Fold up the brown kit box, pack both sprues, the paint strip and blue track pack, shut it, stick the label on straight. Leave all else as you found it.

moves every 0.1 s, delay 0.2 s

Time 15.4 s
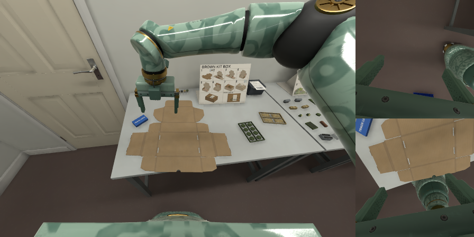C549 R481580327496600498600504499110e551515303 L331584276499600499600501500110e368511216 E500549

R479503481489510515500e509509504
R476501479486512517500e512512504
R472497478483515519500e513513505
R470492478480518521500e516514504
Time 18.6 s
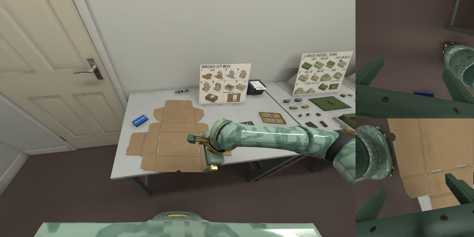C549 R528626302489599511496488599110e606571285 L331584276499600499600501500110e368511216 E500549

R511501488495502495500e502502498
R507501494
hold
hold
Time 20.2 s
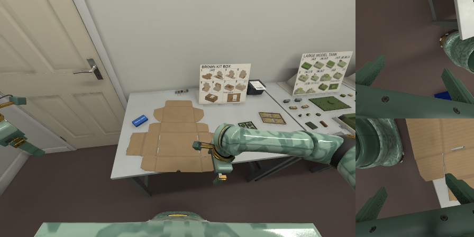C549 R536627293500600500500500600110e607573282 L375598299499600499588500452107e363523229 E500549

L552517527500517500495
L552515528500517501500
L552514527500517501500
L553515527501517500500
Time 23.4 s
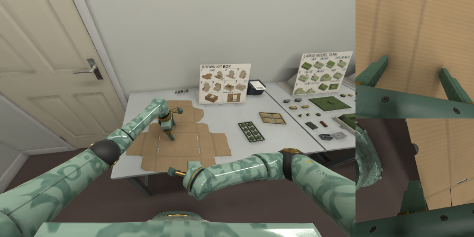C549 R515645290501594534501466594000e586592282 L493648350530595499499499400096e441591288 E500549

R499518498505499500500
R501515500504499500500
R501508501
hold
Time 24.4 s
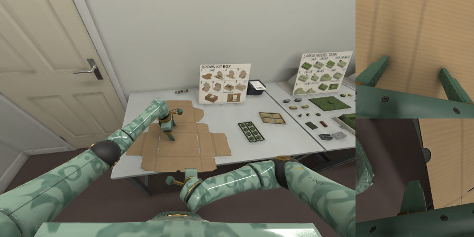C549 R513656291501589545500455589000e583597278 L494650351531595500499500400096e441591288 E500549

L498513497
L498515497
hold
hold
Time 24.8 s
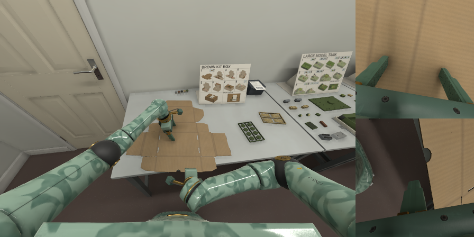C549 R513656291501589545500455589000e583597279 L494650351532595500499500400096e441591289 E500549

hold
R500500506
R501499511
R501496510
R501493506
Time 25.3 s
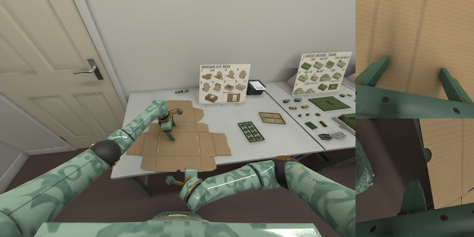C549 R513656292501589545500455589000e583597279 L494650351532595500499500400096e442591289 E500549

R500490503499500500500
R500488502498500500500
R500486503497500500500
R499484505496500500500
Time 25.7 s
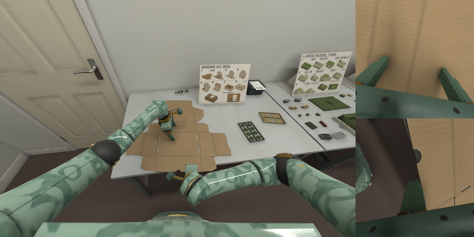C549 R513654294501589545500455589000e584595281 L494650351532595500499500400096e441591289 E500549

R499483507496500500500
R499482510496499501500
R499481513497499501500
R499481516498500500500
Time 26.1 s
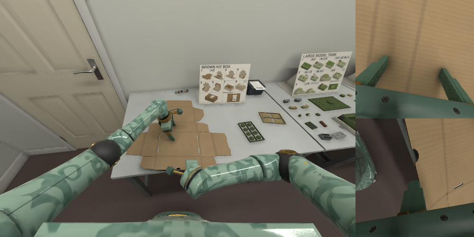C549 R513647295501592539500461592000e584593283 L494650351532595500499500400096e441591289 E500549

R499484519498500500500
R499488521497500500500
R499491525493500500500
R500493526489499500500
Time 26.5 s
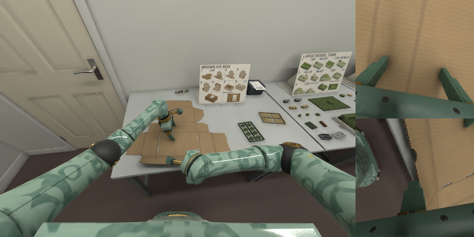C549 R513640298501594534500466594000e585588287 L494650351532595500499500400096e442591289 E500549

R502495526485499502500
R504497526484500504500
R507500527485500506500
R509503527488500508500
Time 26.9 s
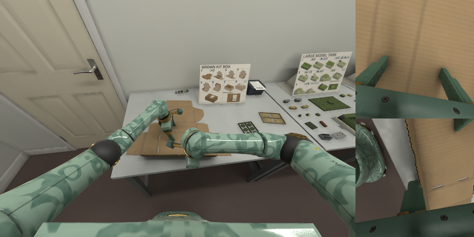C549 R513635308500598517500483598000e585582291 L494650351532595500499500400096e442591289 E500549

R510508526494500508500
R509513524499500508500
R506516521500500508500
R503517517501500507500
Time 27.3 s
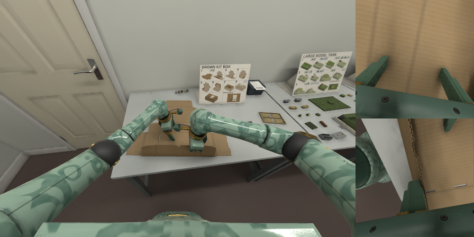C549 R516636318489599499500501600000e588581290 L494650351532595500499500400096e442591289 E500549

R501518514501500506500
R501518511501501505500
R502519510500501503500 L498516497
R502520509
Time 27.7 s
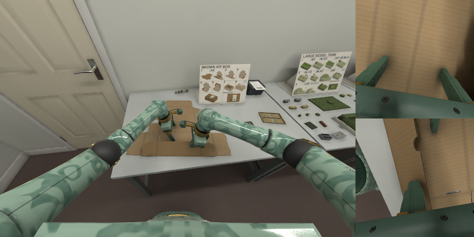C549 R517641325477597499499501600000e590585287 L493650351532595500499500400096e442591289 E500549

R502519507
L498517497
hold
hold
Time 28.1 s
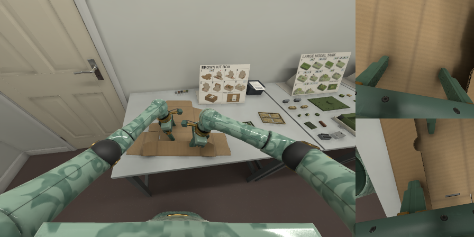C549 R517643327474596499499501600000e590586287 L494650352532595500499500400095e442591290 E500549

hold
hold
hold
hold
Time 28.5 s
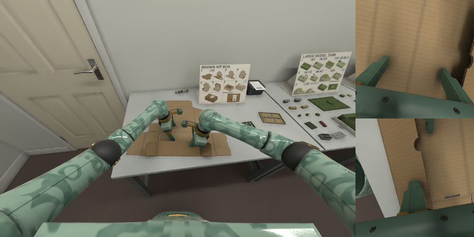C549 R517644327474597499500501600000e590586286 L494650351532595500499500400095e442591290 E500549

R501508502
hold
L498517497
hold
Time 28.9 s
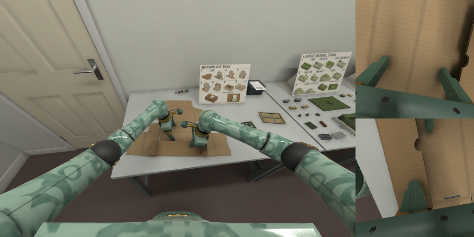C549 R517645328474597500500500600000e590587286 L494650351532595500499500400095e442591289 E500549

R501506502
R502500501500500499500
R502494499500500497500
R502489495500500495500
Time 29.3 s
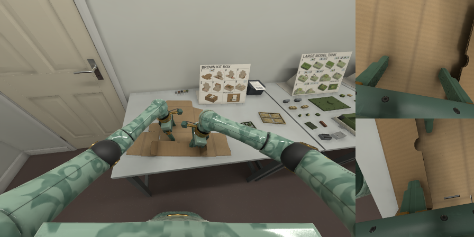C549 R517645328474597500500500600000e590587286 L494650351532595500499500400095e442591289 E500549

R502486491500500493500
R503485486500500491500
R505485481500500490500
R508488474499500489500
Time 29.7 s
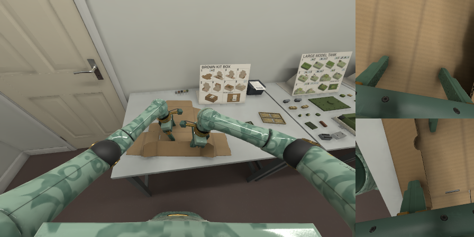C549 R517640324480598500500500600000e590584288 L494650351532595500499500400095e442591289 E500549

R513492470499500489500
R516499467499500492500
R517505466499500495500
R514508474
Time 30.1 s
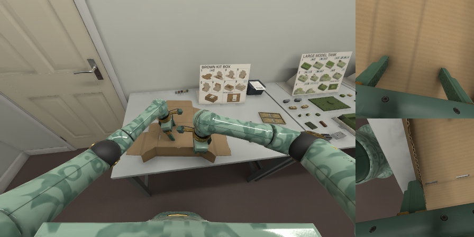C549 R521634313496600500500500600000e592578290 L494650351532595500499500400095e442591289 E500549

R510510484
R508512488
R507512490
R506515497
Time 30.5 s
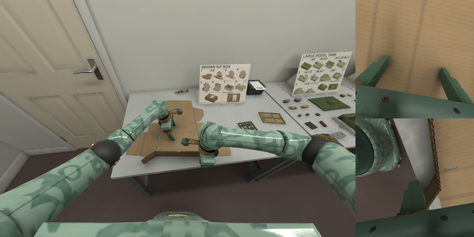C549 R527637302500600500500500600000e598579287 L494650351532595500499500400095e441591289 E500549

R504518504 L498516497
R503520507
R506517507
R514511507
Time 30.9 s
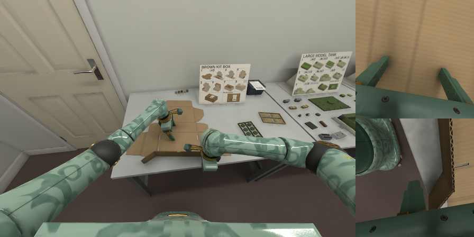C549 R529643300500600500500500600000e599582283 L494650351532595500499500400095e441591289 E500549

R521505508
R524502512
R521501517
R517501523
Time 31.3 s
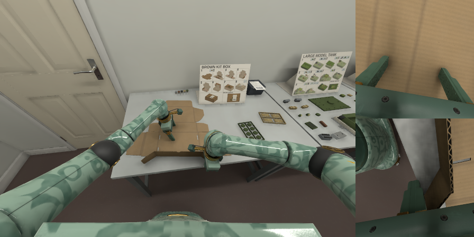C549 R535648303500600500500500600000e603583280 L494650351532595500499500400095e441591289 E500549

R512501527
R505500528
R499500529500500502500
R492500528500500506500
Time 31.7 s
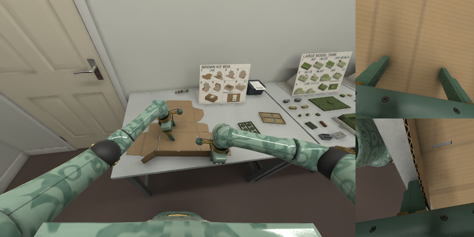C549 R543648312500600500500500600000e606580279 L494650351532595500499500400095e441591289 E500549

R486501526499500509500
R480501522495500510500
R476501518491500510500
R471500513488500506500
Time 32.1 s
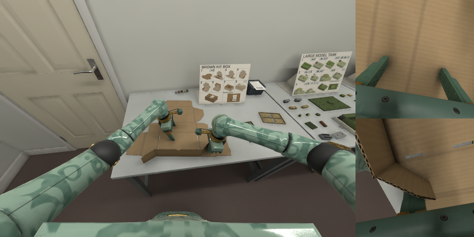C549 R540648323492600499500501600000e602581283 L494650351532595500499500400095e441591289 E500549

R469500506486499502500
R470500497489499500500
R473501490493499500500
R478501486496500500500
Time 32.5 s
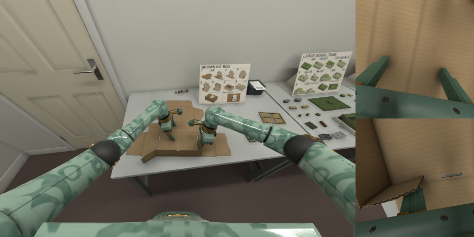C549 R528648328483597481498519598000e589581290 L493650351532595500499500400095e441591289 E500549

R484500486
R490500488
R494501491
hold
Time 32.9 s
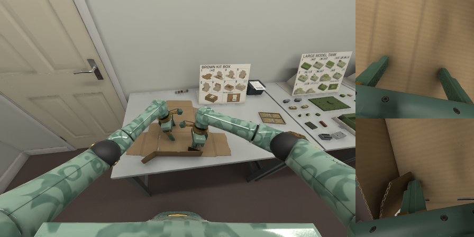C549 R518648322484595474498526597000e583582292 L494650351532595500499500400095e441591289 E500549

R499501502501500500500
R499501513505500500500
R499500523509502500500
R501498528511506500500
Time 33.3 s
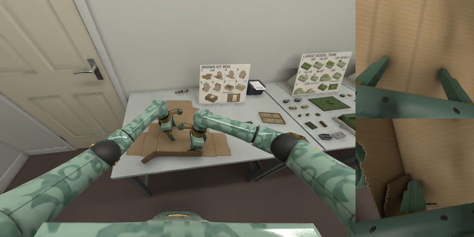C549 R517648320484596475498525597000e583583292 L494650351532595500499500400095e441591289 E500549

R505496529511511499500
R512494528507518496500
R519492527503524494500
R524492526501528494500
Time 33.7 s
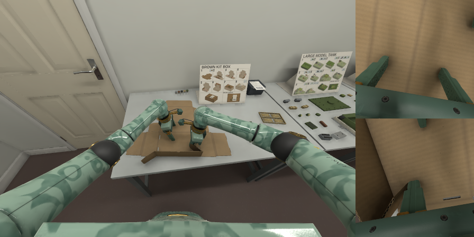C549 R517647331483598491507510599000e583582292 L494650351532595500499500400095e441591289 E500549

R525494524500530495500
R527496522500531495500
R528499520499531495500
R528500519498531496500
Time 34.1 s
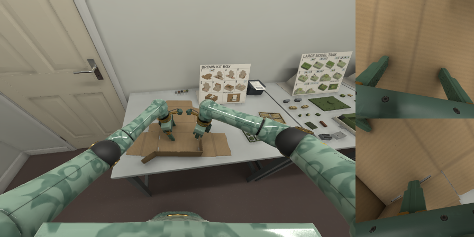C549 R527644342489599499547506588000e585578294 L494650351532595500499500400095e441591289 E500549

R528500518498531497500
R528500518499531497500
R528500518499531497500
R527502520499530497500
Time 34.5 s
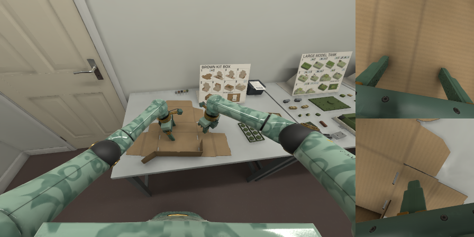C549 R538643349495600501579504561000e587575295 L494650351532595500499500400095e441591289 E500549

R525505522499528497500
R517509519499522498500
R511512515500515499500
R505513509
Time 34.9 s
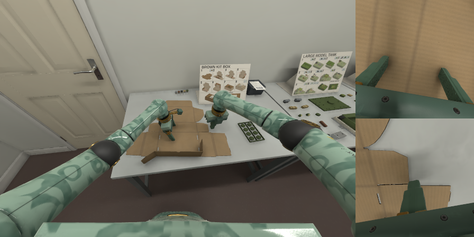C549 R551644358500600500599500514000e585573296 L494650351532595500499500400095e441591289 E500549

R501511503501501500500
R500506501
hold
hold
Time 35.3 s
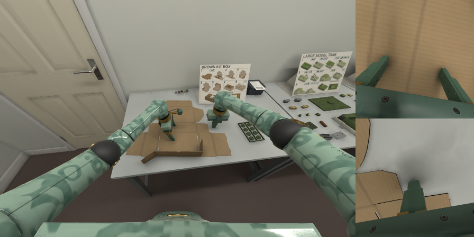C549 R554648362500600499600500500000e580574297 L494650351532595500499500400095e441591289 E500549

hold
hold
hold
R499502502
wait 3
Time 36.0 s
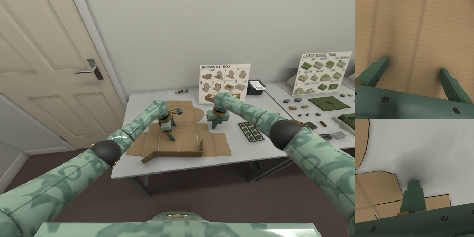C549 R554649362500600500600500500000e580574297 L494650351532595500499500400095e441591289 E500549

R500502502
R500505502
R499507501
R499507501
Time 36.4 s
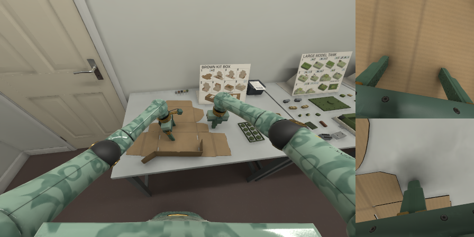C549 R554650362500600500600500500000e579575298 L494650351532595500499500400095e441591289 E500549

R500506501
R500501501
hold
hold
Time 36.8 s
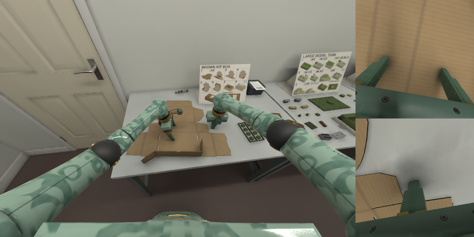C549 R554651362500600500600500500000e578575298 L494650351532595500499500400095e442591289 E500549

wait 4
R499501501
R497500501
R495500501
R495501502
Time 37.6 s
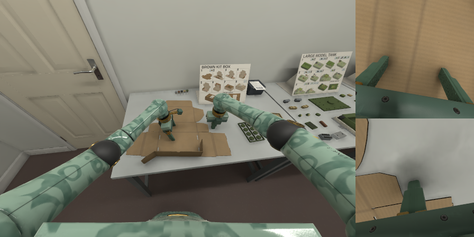C549 R554651362500600500600500500000e578575298 L494650351532595500499500400095e441591289 E500549

R495501502
R494501501
R495501501
R495501501
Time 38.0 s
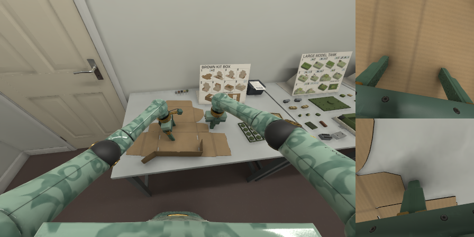C549 R551651362500600500600500500000e577575298 L494650351532595500499500400095e441591289 E500549

R495500502
R495501502
R495501501
R494501501
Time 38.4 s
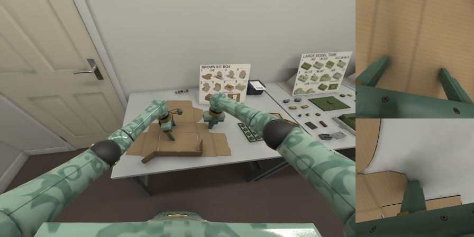C549 R549651362500600500600500500000e575575298 L494650351532595500499500400095e441591289 E500549

R500501501
hold
hold
hold
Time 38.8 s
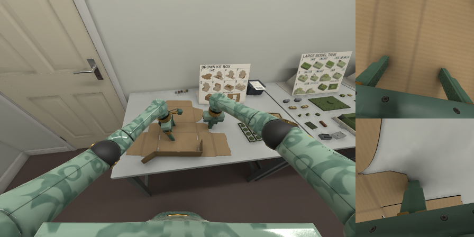C549 R549651362501600500600499500000e575575298 L494650351532595500499500400095e441591289 E500549

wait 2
R498501500499500501500
R496501500
R496499500
R496495500
